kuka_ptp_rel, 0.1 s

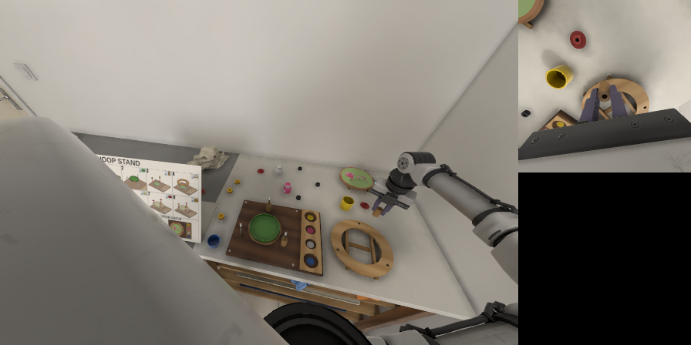R joints 50 99 -99 87 98 -82 41, 807 -72 112, 1 -1 -100, -8 -100 1, 20. Torso joints 652. Base. Camera 236 51 649, 58 45 -68, 61 -79 0

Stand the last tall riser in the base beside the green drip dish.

PTP_REL {A1 0.34, A2 0.88, A3 0.21, A4 4.06, A5 0.28, A6 0.49, A7 3.62}
GRIP(0.4)
